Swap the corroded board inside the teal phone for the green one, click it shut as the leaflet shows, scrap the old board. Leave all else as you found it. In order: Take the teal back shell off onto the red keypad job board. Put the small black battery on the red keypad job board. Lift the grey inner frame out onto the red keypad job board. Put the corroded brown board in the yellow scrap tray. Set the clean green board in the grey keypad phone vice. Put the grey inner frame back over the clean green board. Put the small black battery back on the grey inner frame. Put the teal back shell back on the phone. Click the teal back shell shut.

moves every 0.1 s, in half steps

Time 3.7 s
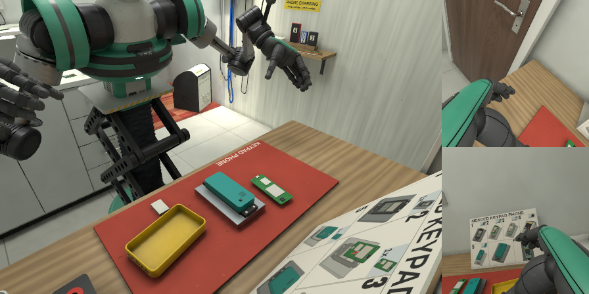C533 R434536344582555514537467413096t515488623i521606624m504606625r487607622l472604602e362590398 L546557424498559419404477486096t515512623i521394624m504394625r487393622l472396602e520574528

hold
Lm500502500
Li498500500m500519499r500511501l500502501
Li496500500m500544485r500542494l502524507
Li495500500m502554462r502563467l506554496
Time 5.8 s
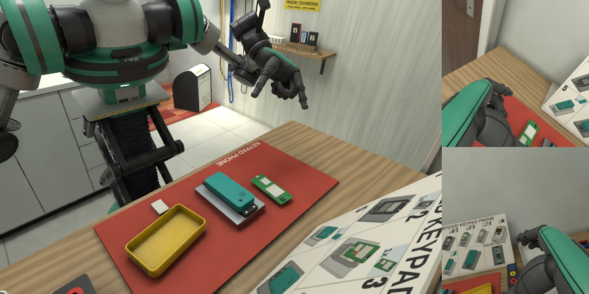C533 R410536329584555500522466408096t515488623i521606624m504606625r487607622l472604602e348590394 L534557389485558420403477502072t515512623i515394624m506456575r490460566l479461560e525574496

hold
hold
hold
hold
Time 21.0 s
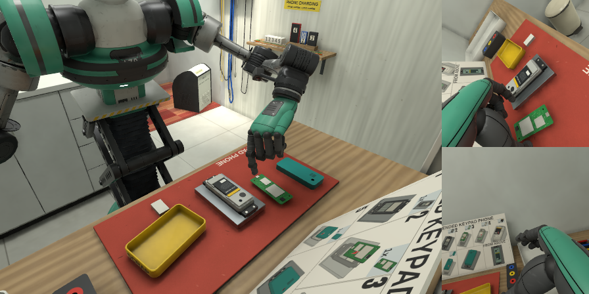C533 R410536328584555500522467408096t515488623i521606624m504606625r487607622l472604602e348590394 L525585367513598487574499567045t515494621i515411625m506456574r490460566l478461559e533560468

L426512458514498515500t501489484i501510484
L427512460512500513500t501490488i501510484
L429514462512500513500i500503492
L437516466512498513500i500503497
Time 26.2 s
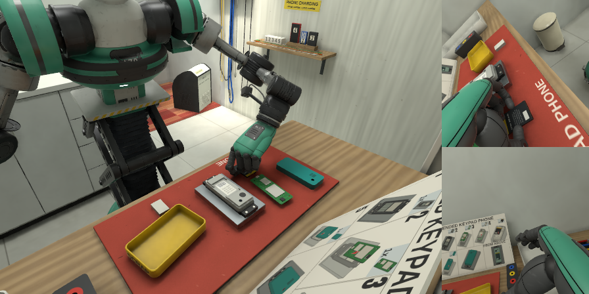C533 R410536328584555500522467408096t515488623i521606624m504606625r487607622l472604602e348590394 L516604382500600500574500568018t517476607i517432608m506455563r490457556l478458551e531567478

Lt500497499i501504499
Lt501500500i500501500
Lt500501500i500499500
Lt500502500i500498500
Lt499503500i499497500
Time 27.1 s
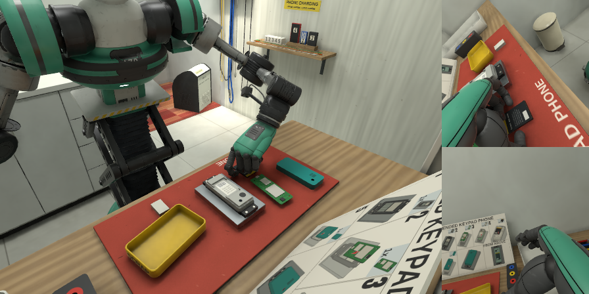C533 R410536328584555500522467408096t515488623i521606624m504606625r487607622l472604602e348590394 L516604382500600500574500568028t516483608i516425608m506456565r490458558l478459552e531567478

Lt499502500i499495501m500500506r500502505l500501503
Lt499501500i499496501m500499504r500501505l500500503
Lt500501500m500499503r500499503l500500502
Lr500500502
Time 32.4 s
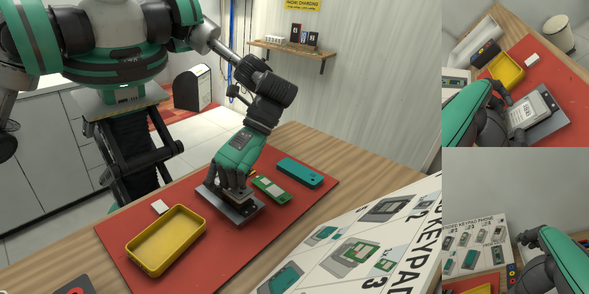C533 R410536328584555500522467408096t515488623i521606624m504606625r487607622l472604602e348590394 L506592357500600500574500568024t517480607i517427608m506455563r490457556l478458551e524562451

L531488558502500501500
L537506575
L540514584503500503500
L541514586505500503500
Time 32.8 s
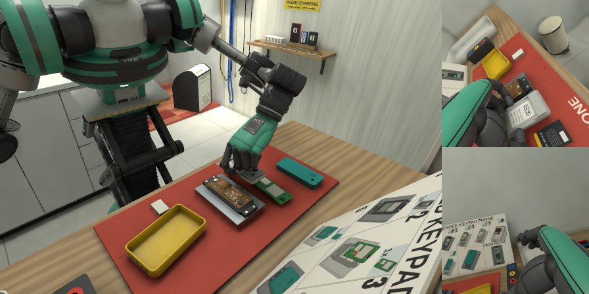C533 R410536328584555500522467408096t515488623i521606624m504606625r487607622l472604602e348590394 L513593370499600501574500568024t517480607i517427608m506455563r490457556l478458551e530564464

L542514586505500503500
L542514586505500503500
L539516582
L535516575503500503500
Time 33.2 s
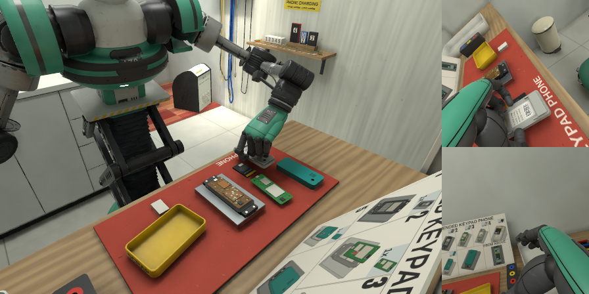C533 R410536328584555500522467408096t515488623i521606624m504606625r487607622l472604602e348590394 L522596388498600503574499568024t517480607i517427608m506455563r490457556l478458551e533564481

L526522555
L515528533502500501500
L508528514
L503524503
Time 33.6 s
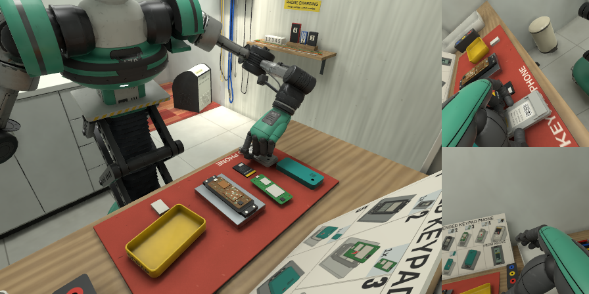C533 R410536328584555500522467408096t515488623i521606624m504606625r487607622l472604602e348590394 L526602397497600504573499568024t517480607i517427608m506455563r490457556l478458551e533564489

L500514500502500499500
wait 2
Lt500494498i500506498
Lt501500500i500501500
Lt500501500i500499500
Lt499502500i500498500
Lt498503500i500497500
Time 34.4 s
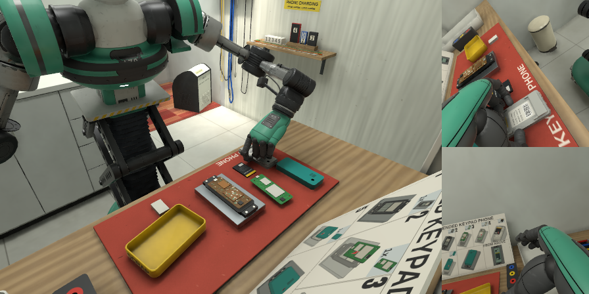C533 R410536328584555500522467408096t515488623i521606624m504606625r487607622l472604602e348590394 L526603397497600505573499568026t517482607i517425608m506455563r490457556l478458551e533564489

Lt499503500i500497500
Lt500503501i499496501m500500501r500501501l500500501
Lm500501505r500502503l501502503
Li499499500m500500506r500501503l500501503
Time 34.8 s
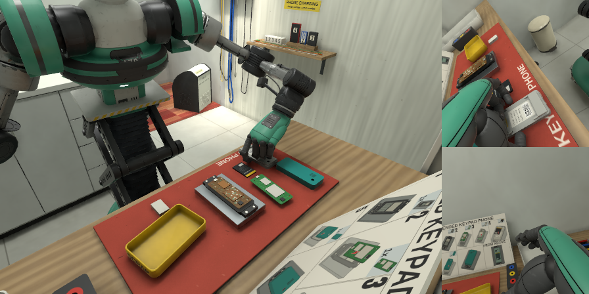C533 R410536328584555500522467408096t515488623i521606624m504606625r487607622l472604602e348590394 L526603397497600505573499568032t516485608i516421609m506456565r490458557l478459552e533564489

Lm500500506r500501506l501502505
Lm500500506l500500503
Ll500500503
L500492500m500500503r500500502l500500502
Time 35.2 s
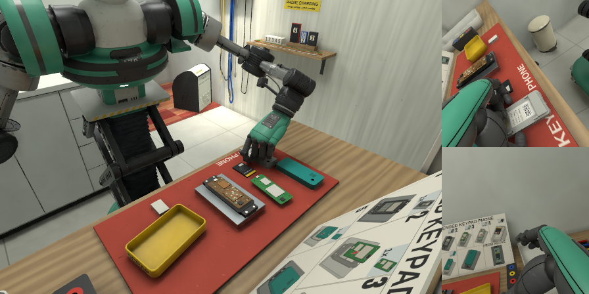C533 R410536328584555500522467408096t515488623i521606624m504606625r487607622l472604602e348590394 L526603397497600505573499568032t516485608i516421608m506456573r490459563l478460557e533564489

L500480500r500500502
L498470494m500500501r500500502l501500501
L491464484l501500501
L481468462498500501500r500501501
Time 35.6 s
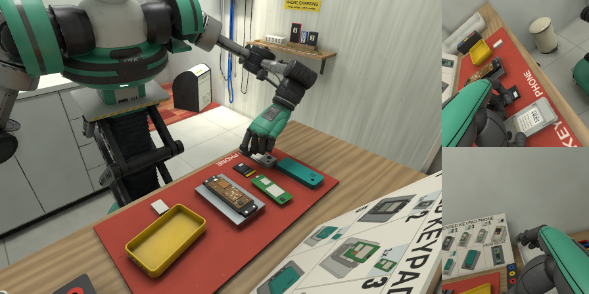C533 R410536328584555500522466408096t515488623i521606624m504606625r487607622l472604602e348590394 L525596394497600505573499568032t516485608i516421608m506456574r490459565l479460559e533563487

L470478436498500499500e499500442
L461484418496500499500e494502427
L457484412495500497500
L455486411495500497500
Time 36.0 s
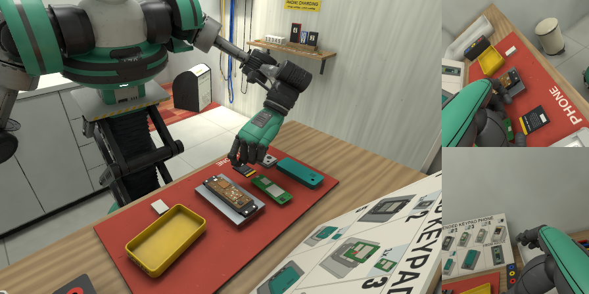C533 R410536328584555500522467408096t515488623i521606624m504606625r487607622l472604602e348590394 L516593377498600502574500568032t516485608i516421608m506456574r490460566l479460559e532564473

L455486411
L457488412496502499500
L461490418493502498500
L468498436
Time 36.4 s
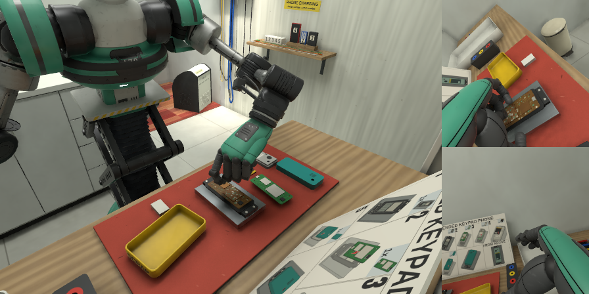C533 R410536328584555500522467408096t515488623i521606624m504606625r487607622l472604602e348590394 L507591359498600500574501567032t516485608i516421608m506456574r490460566l479460559e526562455

L478514458
L490518480
L498510492
hold
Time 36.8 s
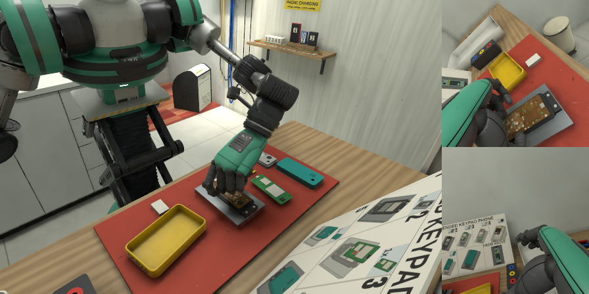C533 R410536328584555500522467408096t515488623i521606624m504606625r487607622l472604602e348590394 L506594355499600499574501567032t516485608i516421608m506456574r490460566l479460559e524563450

hold
hold
L498508501
L498516501498502501500
L498518501
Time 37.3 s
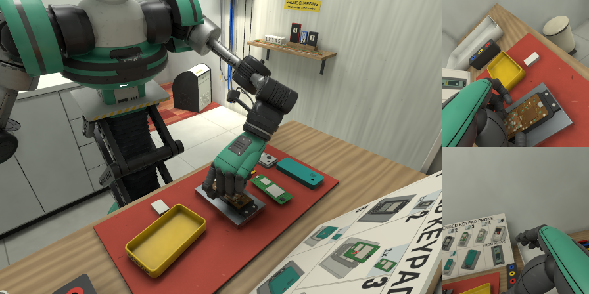C533 R410536328584555500522467408096t515488623i521606624m504606625r487607622l472604602e348590394 L505595355499600499575502567032t516485608i516421608m506456574r490460566l479460559e523564450

L500514500
L500510500
hold
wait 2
Lt501495498i501505499
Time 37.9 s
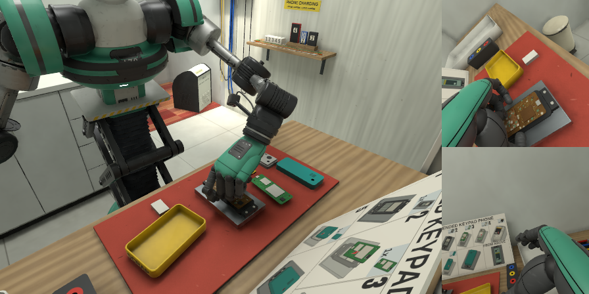C533 R410536328584555500522467408096t515488623i521606624m504606625r487607622l472604602e348590394 L505598354499600498575502566032t516485608i516421608m506456574r490460566l479460559e523564451

hold
Lt500496499
Lt499500500i500505500
hold
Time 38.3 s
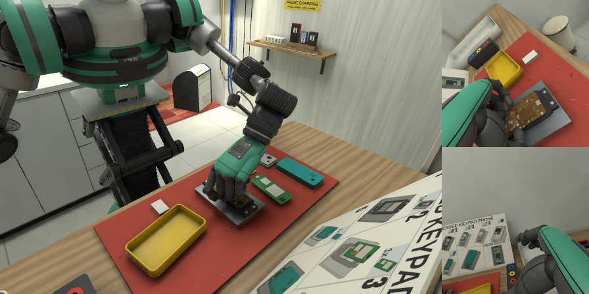C533 R410536328584555500522467408096t515488623i521606624m504606625r487607622l472604602e348590394 L505597354499600498575502566025t517481606i517426607m506456574r490460566l479460559e523564451

Li501505500
Lt500501500i500505500
Lt500499500i500501500
L501500502t500497499i500502499m500500499r500500499
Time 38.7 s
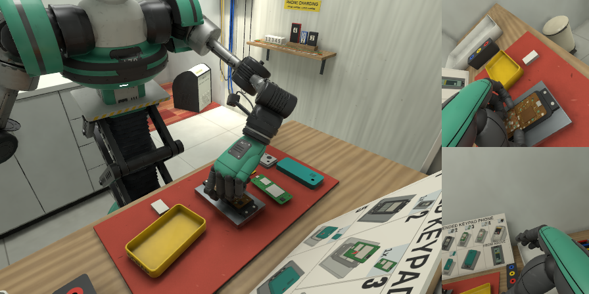C533 R410536328584555500522467408096t515488623i521606624m504606625r487607622l472604602e348590394 L505597354499600498575502566023t516482606i517431608m506456574r490460566l479460559e523564450

Lt501496499i501503498m500500497r500500497l500500498
hold
Lt501497500i501505499m500500497r500500497l500500497
Lm500500497r500500497
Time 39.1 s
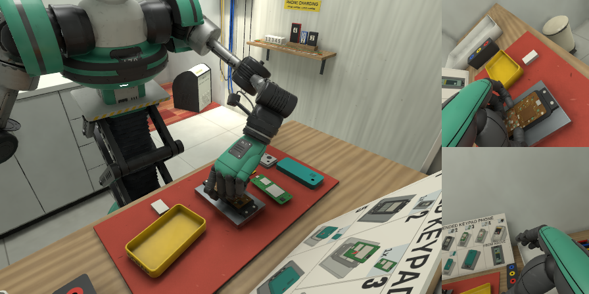C533 R410536328584555500522467408096t515488623i521606624m504606625r487607622l472604602e348590394 L505597355499600498575502566021t516479606i517430608m506456571r490460563l479460557e523564451

Lm500500497r500499498l500499498
Lt500498499r500499498
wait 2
L500496500
L500490500
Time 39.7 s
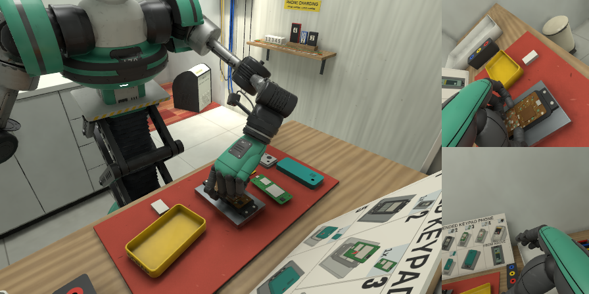C533 R410536328584555500522467408096t515488623i521606624m504606625r487607622l472604602e348590394 L505597355499600498575502566021t516479607i517430608m506456568r490459560l478459555e523564451

L500482500
L498478499
L492478494501490502500
L484482486501478504500
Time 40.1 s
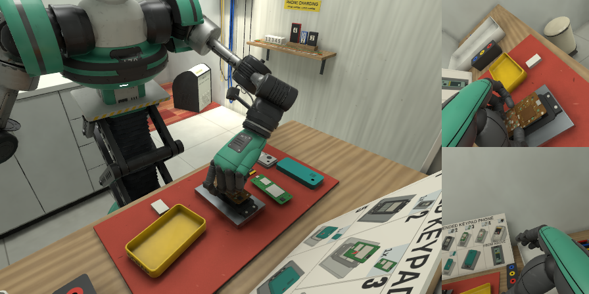C533 R410536328584555500522467408096t515488623i521606624m504606625r487607622l472604602e348590394 L505593354498600498573503568021t517479607i517430608m506456568r490459560l478459555e523563450

L480488481500462508500
L475492478499452511500e501512512
L475494476499446513500e501512512
L472496475499444513500
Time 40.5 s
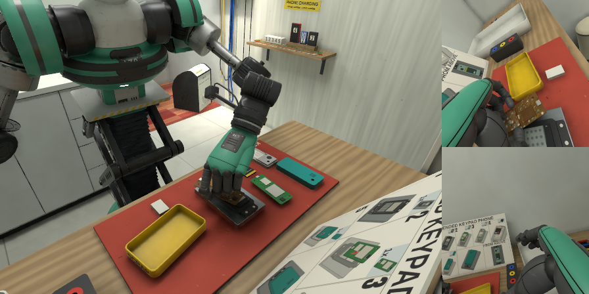C533 R410536328584555500522467408096t515488623i521606624m504606625r487607622l472604602e348590394 L499591349491600497547506588021t517479607i517430608m506456568r490459560l478459555e523565451

L470494473497444513500
L468496474497444513500
L470496475499444513500
L470496473499444513500
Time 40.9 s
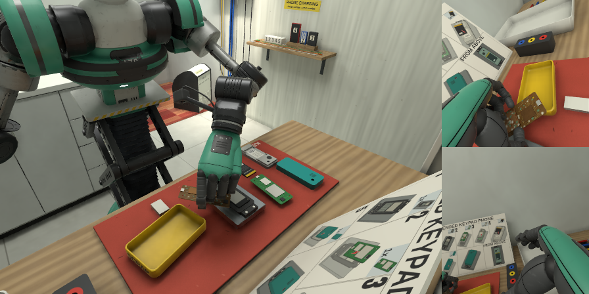C533 R410536328584555500522467408096t515488623i521606624m504606625r487607622l472604602e348590393 L494591344485599492511509599021t517479607i517430608m506456568r490459560l478459555e520569451

L470496473499444513500
L468494474499444513500
L468494476499444513500
L468496476499444513500
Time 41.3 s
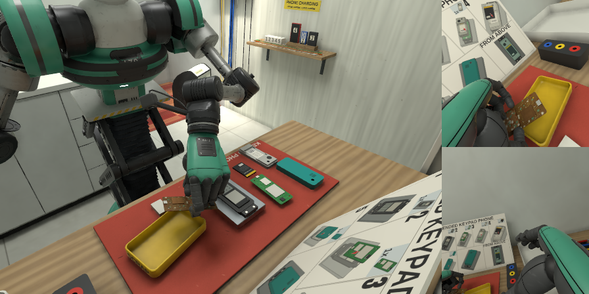C533 R410536328584555500522467408096t515488623i521606624m504606625r487607622l472604602e348590393 L486590338479597484465508593021t517479607i517430608m506456568r490459560l478459555e513572445

L470498473499444513500
L470498475499446513500
L473500478499448511500
L479502483501452510500
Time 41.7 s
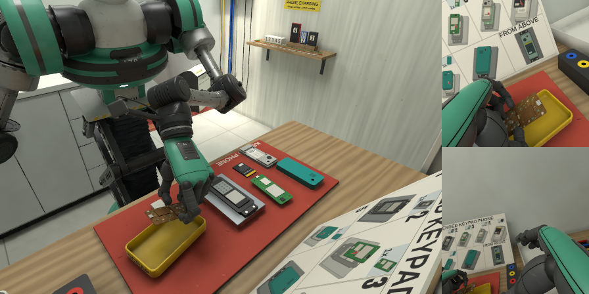C533 R410536328584555500522467408096t515488623i521606624m504606625r487607622l472604602e348590394 L481589333478595476434504575021t517479607i517430608m506456568r490459560l478459555e502574437

L484512486500468506500e469496477
L487520489501484502500
L492516494
hold
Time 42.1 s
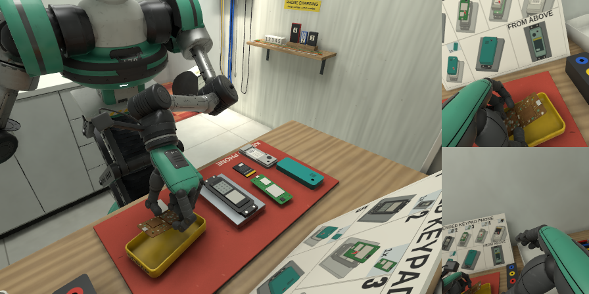C533 R410536328584555500522467408096t515488623i521606624m504606625r487607622l472604602e348590394 L477592330480594472420501560021t517479607i517430608m506456568r490459560l478459555e497574434

hold
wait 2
L502510499502502499500
L504522499
L504528499502502499500
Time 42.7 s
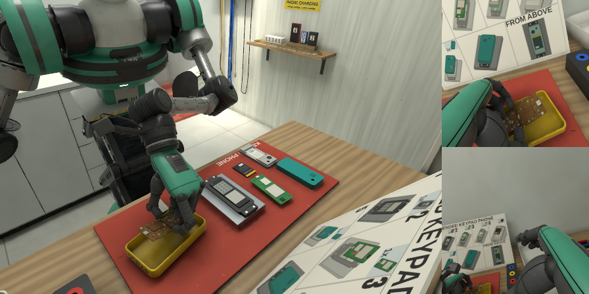C533 R410536328584555500522467408096t515488623i521606624m504606625r487607622l472604602e348590394 L477595329480594473421500561021t517479607i517430608m506456568r490459560l478459555e497574434

L502524501
L501514502
hold
hold
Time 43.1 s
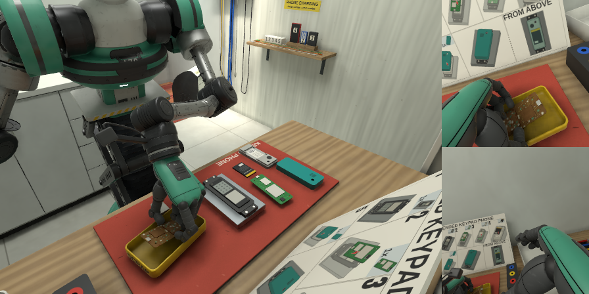C533 R410536328584555500522467408096t515488623i521606624m504606625r487607622l472604602e348590394 L478598329480594474421500561021t517479607i517430608m506456568r490459560l478459555e497575435

hold
Lt499499500i500503499
Lt499500500i500501500
Lt500501500i500499500
Lt500502500i500498500
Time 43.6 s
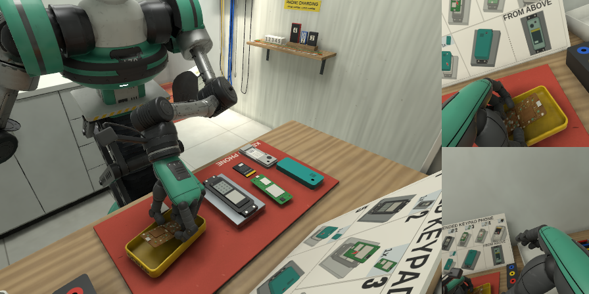C533 R410536328584555500522467408096t515488623i521606624m504606625r487607622l472604602e348590394 L478598329480594474421500561021t516479607i517430608m506456568r490459560l478459555e497575435

Lt501503500i500496500
Lt500505501i499493500m500500503r500500502l500500502
Lt500503500i499494499m500500505r500500503
Lr500499503
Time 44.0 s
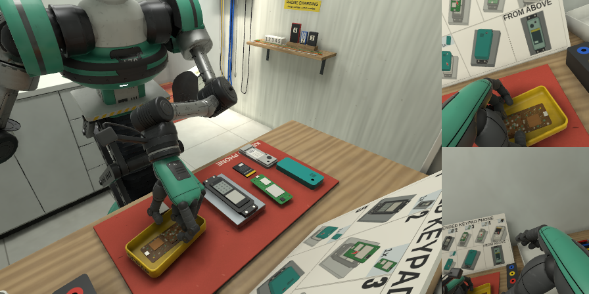C533 R410536328584555500522467408096t515488623i521606624m504606625r487607622l472604602e348590394 L478598329480594474421500561028t516483608i516424608m506456570r490459561l478459556e497575435

Lm500500503r500500502l500500502
Lr500500502
Lm500500501
Lr500500502l500501501
Lr500501501
L500498500r500501501l501501501
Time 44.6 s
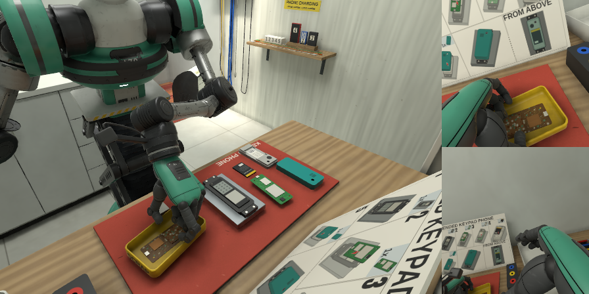C533 R410536328584555500522467408096t515488623i521606624m504606625r487607622l472604602e348590394 L478598329480594474421500561030t516484607i516422607m506456574r490460566l478460559e497575435

L502490501
L505474503
L515470508499510498500
L526480518498528494500
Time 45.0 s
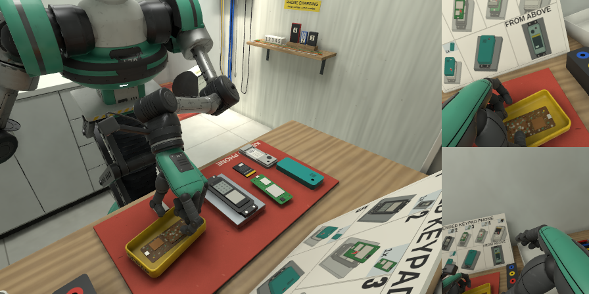C533 R410536328584555500522467408096t515488623i521606624m504606625r487607622l472604602e348590394 L479594330480594474423501563030t516484607i516422607m506456574r490460566l479461559e499574436

L540490526500542492500
L550496532499552490500e566496552
L554496537499556488500e569490556
L556496538499558488500
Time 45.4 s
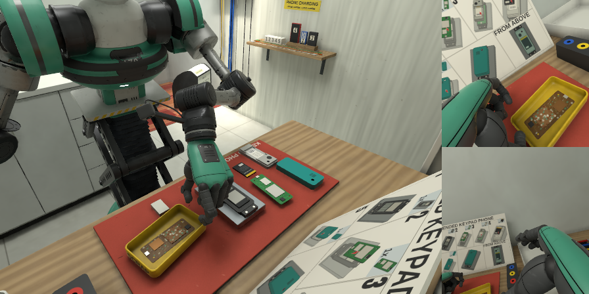C533 R410536328584555500522467408096t515488623i521606624m504606625r487607622l472604602e348590394 L490593338480596482455507589030t516484607i516422607m506456574r490460566l479461559e512574445

L556498536499558488500
L556498536499556490500
L556498536499556490500
L556498538499558490500
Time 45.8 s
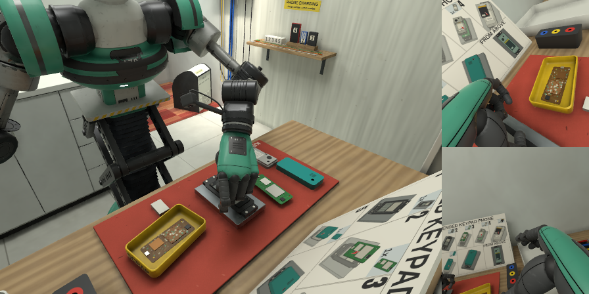C533 R410536328584555500522467408096t515488623i521606624m504606625r487607622l472604602e348590394 L502592346482598489496511599030t516484607i516422607m506456574r490460566l479461559e522570455

L556496536499558488500
L556496536499556488500
L556498536499556490500
L556498538499558490500
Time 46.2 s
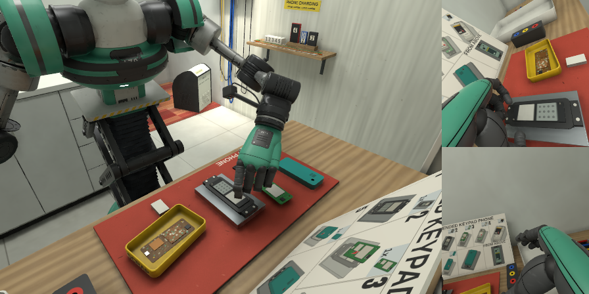C533 R410536328584555500522467408096t515488623i521606624m504606625r487607622l472604602e348590394 L514592354487599494538510592030t516484607i516422607m506456574r490460566l479461559e527565459

L554496537499558488500
L554498537499558488500
L549502534499554488500
L541512528499546490500
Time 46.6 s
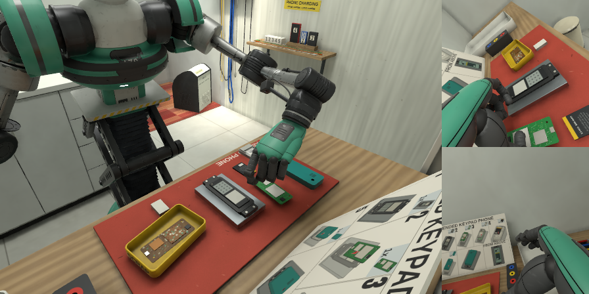C533 R410536328584555500522467408096t515488623i521606624m504606625r487607622l472604602e348590394 L526592361494600496572507569030t516484607i516422607m506456574r490460566l479461559e529561457

L529524521500534492500
L516536512
L507532504
L502516501
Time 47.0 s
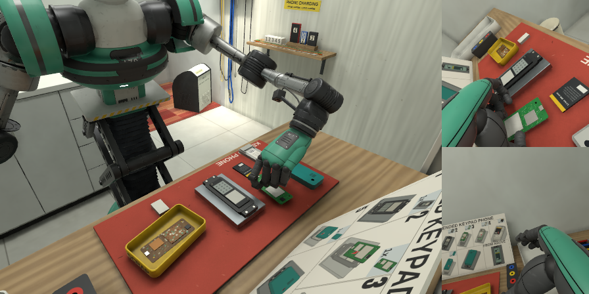C533 R410536328584555500522467408096t515488623i521606624m504606625r487607622l472604602e348590394 L529598364496600496579505561030t516484607i516422607m506456574r490460566l479461559e528561456

hold
hold
L503508497
L505518495502502499500
L503520497
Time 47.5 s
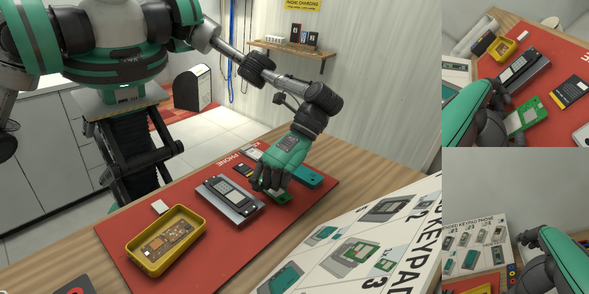C533 R410536328584555500522467408096t515488623i521606624m504606625r487607622l472604602e348590394 L530600363496600497579505561030t516484607i516422607m506456574r490460566l479461559e528561455

L499516498500500500500
L500516500
L500514500
hold
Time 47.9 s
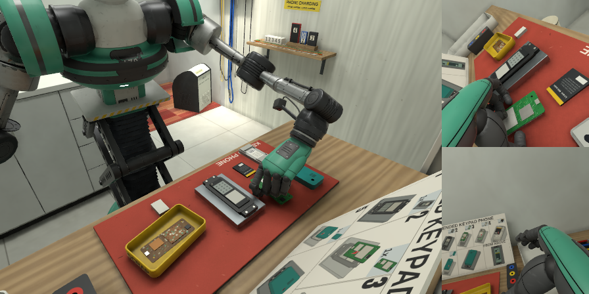C533 R410536328584555500522466408096t515488623i521606624m504606625r487607622l472604602e348590394 L530603363496600497579505561030t516484607i516422607m506456574r490460566l479461559e527562455

L498504501
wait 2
L499496498i500499501
L500492500
L498490501
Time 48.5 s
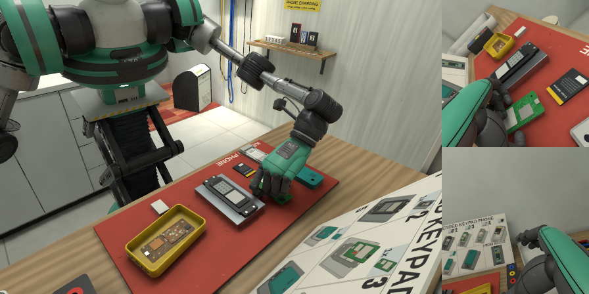C533 R410536328584555500522467408096t515488623i521606624m504606625r487607622l472604602e348590394 L530603363496600497579505561030t516484607i516422608m506456574r490460566l479461559e527562455

L498494501
L500498500
hold
Lt500498499i500502499
Lt500496499i500504499
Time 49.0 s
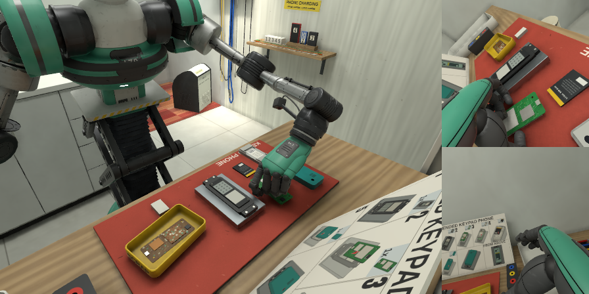C533 R410536328584555500522467408096t515488623i521606624m504606625r487607622l472604602e348590394 L530602363496600497579505561029t516483607i516422608m506456574r490460566l479461559e527562455

Lt501494500
Li501505500
Li501505500
Li500505501
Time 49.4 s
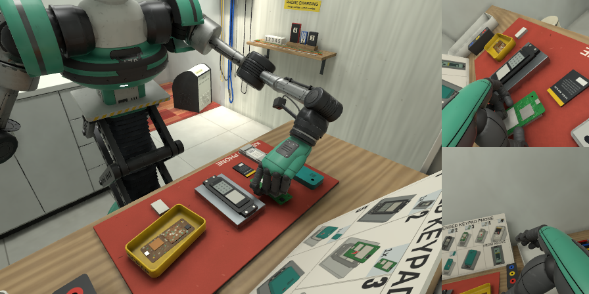C533 R410536328584555500522467408096t515488623i521606624m504606625r487607622l472604602e348590394 L530602363496600497579505561021t517478607i517427607m506456574r490460566l479461559e527562455

Lt500502499i500501500
Lt499499499i500502499m500500498r500500498l500500499
Lm500500497r500500497l500500497
Lt500496499i501504499m500500497
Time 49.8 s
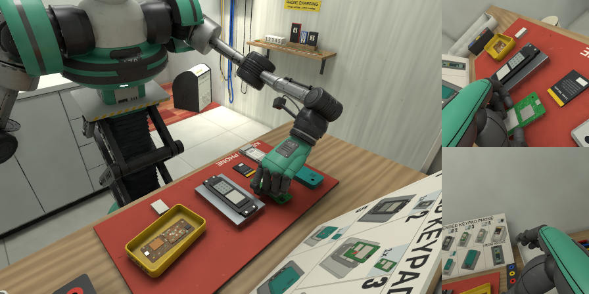C533 R410536328584555500522467408096t515488623i521606624m504606625r487607622l472604602e348590394 L530602363496600497579505561022t516479606i517428607m506456573r490460565l479461559e527562455

Li501505499m500500497r500500497l500500498
Lm500500497l500499498
Lm500500497r500499498
hold
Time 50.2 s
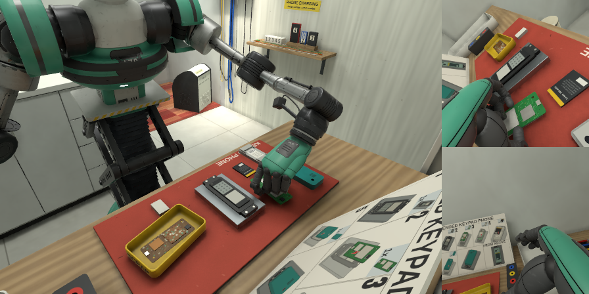C533 R410536328584555500522467408096t515488623i521606624m504606625r487607622l472604602e348590394 L530602363496600497579505561020t516478606i517429608m506456569r490460562l478460555e527562455

Lr499499499l500500499
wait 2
L500496500
L500490500
L498482501
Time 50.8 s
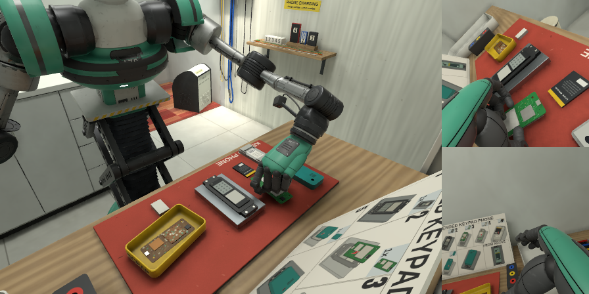C533 R410536328584555500522467408096t515488623i521606624m504606625r487607622l472604602e348590394 L530601363496600497579505561020t517478606i517429608m506456567r490459560l478460554e527561455

L493474498
L475470490500498500500
L452470482502494499500
L431472476503492497500e497496490
